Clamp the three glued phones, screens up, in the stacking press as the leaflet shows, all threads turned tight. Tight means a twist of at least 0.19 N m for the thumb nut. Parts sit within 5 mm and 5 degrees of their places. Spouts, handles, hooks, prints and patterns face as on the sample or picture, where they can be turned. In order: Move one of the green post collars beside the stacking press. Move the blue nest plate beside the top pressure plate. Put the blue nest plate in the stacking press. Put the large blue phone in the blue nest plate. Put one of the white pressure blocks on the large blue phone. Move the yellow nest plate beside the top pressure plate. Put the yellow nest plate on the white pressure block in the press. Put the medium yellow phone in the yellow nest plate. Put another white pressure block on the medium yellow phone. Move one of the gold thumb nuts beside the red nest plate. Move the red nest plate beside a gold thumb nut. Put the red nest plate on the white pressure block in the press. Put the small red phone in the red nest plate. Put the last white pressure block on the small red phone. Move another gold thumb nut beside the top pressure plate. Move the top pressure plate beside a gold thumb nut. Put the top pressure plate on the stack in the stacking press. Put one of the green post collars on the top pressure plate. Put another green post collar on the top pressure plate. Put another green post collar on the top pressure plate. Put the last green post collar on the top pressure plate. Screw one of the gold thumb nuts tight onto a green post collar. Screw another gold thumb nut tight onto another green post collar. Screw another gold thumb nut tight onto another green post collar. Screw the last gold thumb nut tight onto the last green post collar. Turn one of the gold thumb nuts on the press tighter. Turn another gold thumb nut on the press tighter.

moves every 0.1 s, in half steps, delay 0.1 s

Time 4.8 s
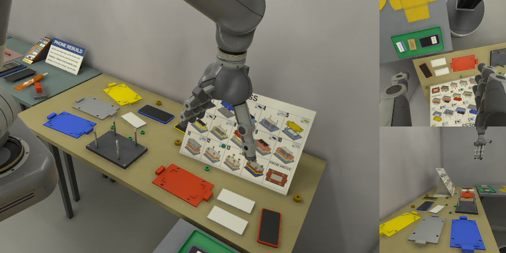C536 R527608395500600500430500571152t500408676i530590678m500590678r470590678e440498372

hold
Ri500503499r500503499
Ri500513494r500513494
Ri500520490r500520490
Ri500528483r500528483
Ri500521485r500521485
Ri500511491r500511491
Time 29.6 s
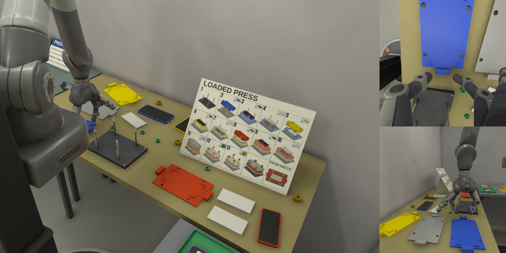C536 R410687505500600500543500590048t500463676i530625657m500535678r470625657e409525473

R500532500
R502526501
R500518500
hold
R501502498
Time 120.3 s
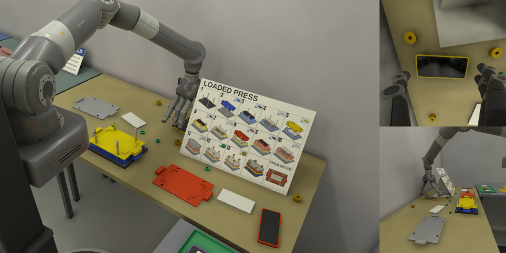C536 R512686531499600499438498422152t500410676i530589678m500589678r470622659e435569493

R502522501
R503532500
R503532500
R501528498
R500518500
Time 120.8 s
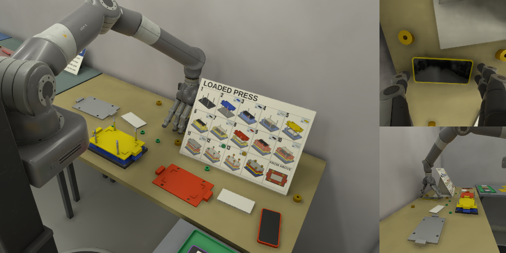C536 R512694531499600499438498422152t500409676i530589678m500589678r470622659e437575494

R499508502
Rt500499500
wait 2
Rt500504500i500495500m500495500r500503498
hold
Rt500505500i500494500m500495500
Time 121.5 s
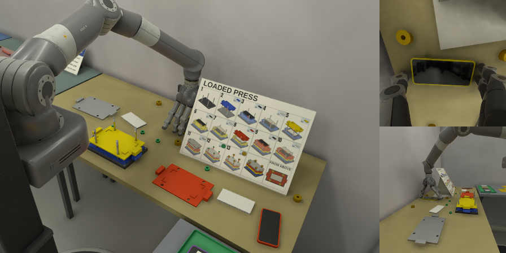C536 R513694531499600500438499422152t500410676i530587678m500587678r470623658e437575494

R498504499t500505500i500494500m500494500
Rt500506501i500494501m500494501
Rt500506501i500493501m500494501
Rt500506501i500499501m500494501
Rt500506501m500494500
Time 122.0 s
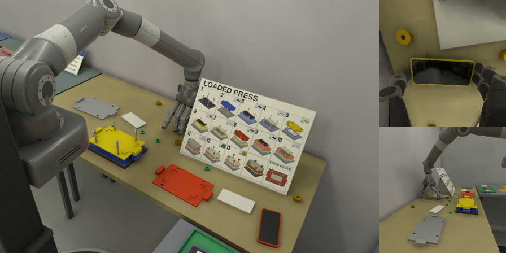C536 R512694531499600499438499422146t500413675i530581678m500582678r470625657e437575494

Rt500501501m500498500
Rt500506502i500494501m500496501r500498502
Rt500512504i500490502m500492503r500493506
Rt500516504i500487502m500489503r500493506
Rr500492506
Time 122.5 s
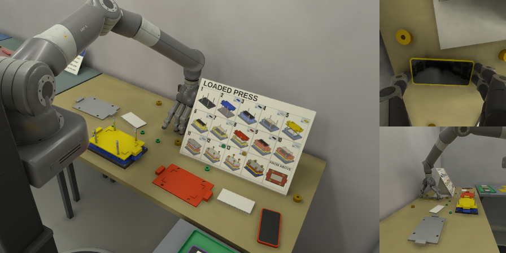C536 R512694531499600499438499422142t500414675i530580678m500580678r470619661e437575494

Rt500516504i500488502m500488502r500492506
Rr500492506
Rr500492505
Rr500492505
Rr500492505
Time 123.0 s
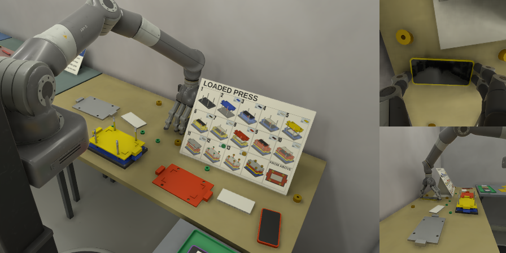C536 R512694531499600499438499422141t500414676i530579678m500579678r470607670e437575494

R500504500r500492505
R498502499r500492504
R498500499
R500496500
R500492500r500497501
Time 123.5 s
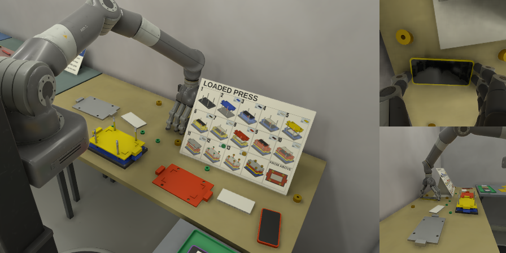C536 R512694531499600499438499422141t500414676i530579678m500579678r470597675e437575494

R500490500
R500492500
R500494500
hold
hold
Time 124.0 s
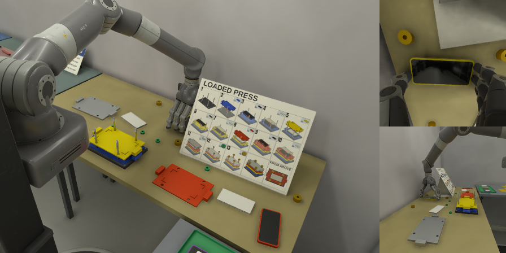C536 R512693531499600499438498422141t500414676i530579678m500579678r470595676e436574494

R500498500
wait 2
R498488499
R495478497500498500500
R487464494500490500500
R476456488498482499500
R464454482498474499500
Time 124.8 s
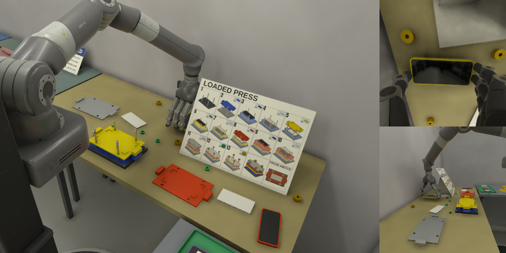C536 R511687530499600499442499419141t500414676i530579678m500579678r470595676e433567493

R453462477500468500500
R448468473500466500500
R450472470500464500500
R447474468499464502500
R448476466499464502500
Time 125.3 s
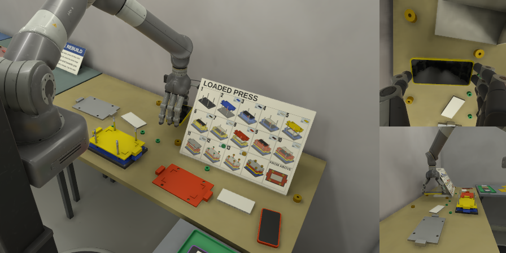C536 R497678523500600500470500405141t500414676i530579678m500579678r470595676e423550489

R447476463497464500500
R446476462497464500500
R447476461499464502500
R448478459499464502500
R448480459500464500500
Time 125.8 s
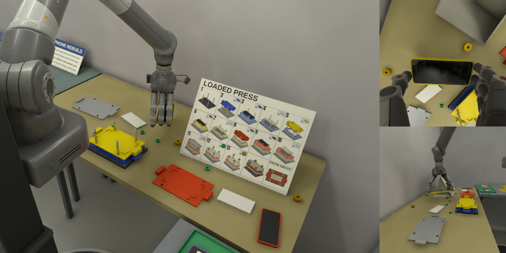C536 R484672514500600499502499400141t500414676i530579678m500579678r470595676e417537482

R445480460500464500500
R446478458499466502500
R446478458499464502500
R446480455497464500500
R446482455497464500500
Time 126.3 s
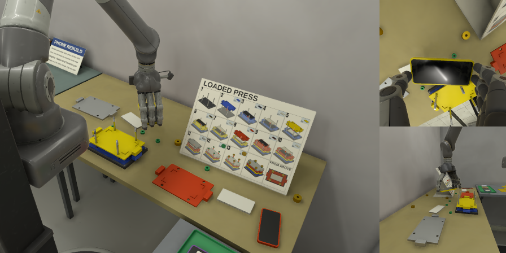C536 R468666501500600500540500408141t500414676i530579678m500579678r470595676e411520469

R445482457500464500500
R446484455500464500500
R448486452499466502500
R448488452499466502500
R454492454499466502500
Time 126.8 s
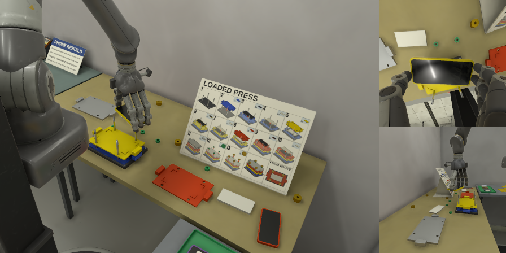C536 R453662488500600500568500427141t500415676i530579678m500579678r470595676e409509455

R460500455498468499500
R470524459498476499500
R477546470499482502500
R488560482499488502500
R494562491
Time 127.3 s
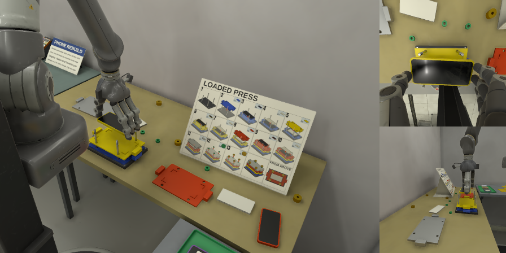C536 R444668478501600499584499446141t500414676i530579678m500579678r470595676e413509456

R496548495
R500526497
R501510498
R500504500
R502500501500498500500
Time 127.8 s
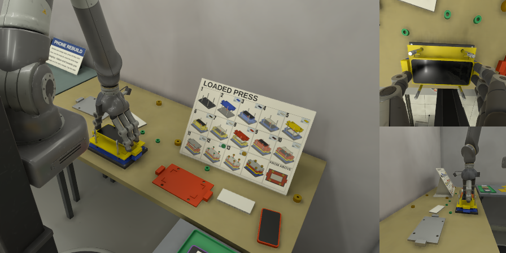C536 R443677477500600499585499447141t500415676i530579678m500579678r470595676e419514462

hold
R500498500
hold
R500500500
R500504500
R500510500
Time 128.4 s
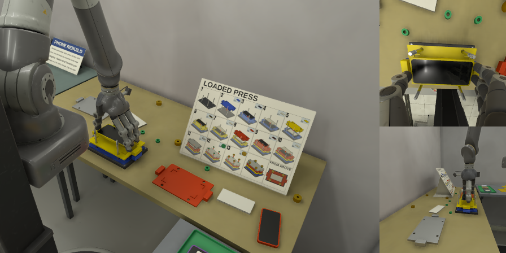C536 R443678477500600499585499447141t500414676i530579678m500579678r470595676e420514462

R499514502502500501500
R497514500
R498512499
R500510500
hold
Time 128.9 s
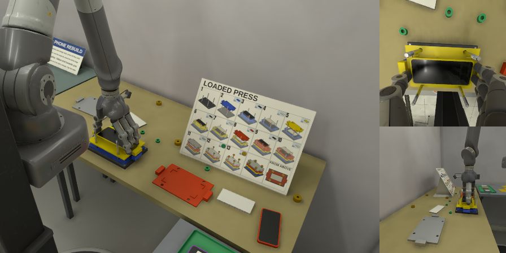C536 R443681477500600499585500447141t500414676i530579678m500579678r470595676e425516464

hold
hold
hold
R500502500t500511503i500491502m500491502
Rt500504501i500497501m500497501
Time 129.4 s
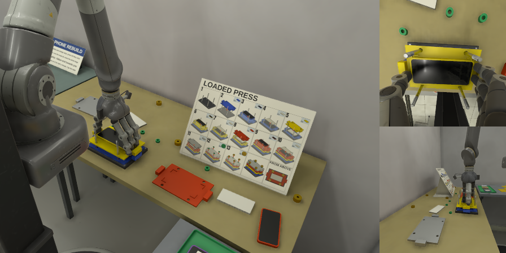C536 R443682478499600500585501447141t500414676i530579678m500579678r470595676e426516464

Rt500499500i500501500m500501500
Rt500498500i500502500m500502500
Rt500497500i500503500m500503500
Rt500496500i500504500m500504500
Rt500496500i500504500m500504500
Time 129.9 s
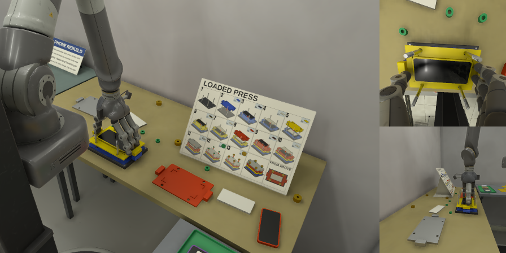C536 R443682478499600500585500447147t500411675i530581678m500581678r470595676e425516464

R501502498m500505500
Rt500496500i500505499m500505499
Rt500496499m500506498
Rt500495499i500506499m500507498
Rt500495498i500507498m500508498
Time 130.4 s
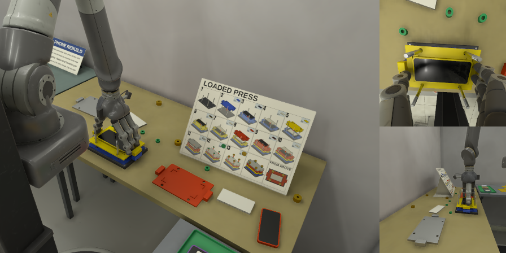C536 R443681478499600500585500447146t500411677i530581679m500581679r470595676e425516464

R498502499t500494497i500508497m500509497
hold
R500500500t500492496i500508497m500510496
R500496500i500508497
R500494500m500509497
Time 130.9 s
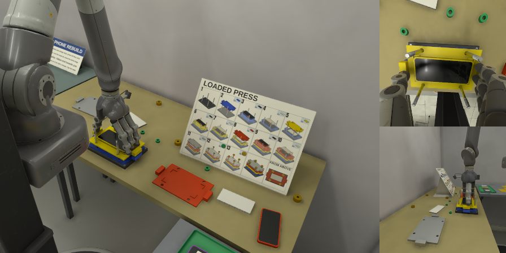C536 R443681478499600500585501447152t500407675i530585678m500584678r470595676e425516464

R498490499t500503500i500504499m500504499r500507497
R498486499t500506501i500499501m500498501r500518490
Rt500505502i500497502m500496502r500520488
R500496500t500503501m500496502r500518488
Rr500513490
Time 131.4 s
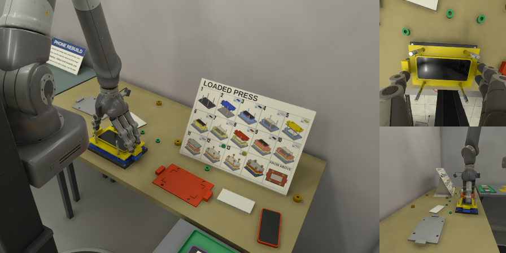C536 R443679478500600499585500447152t500410676i530588678m500588678r470615665e421514462

Rr500509493
hold
hold
R500492500r500501499
R500480500
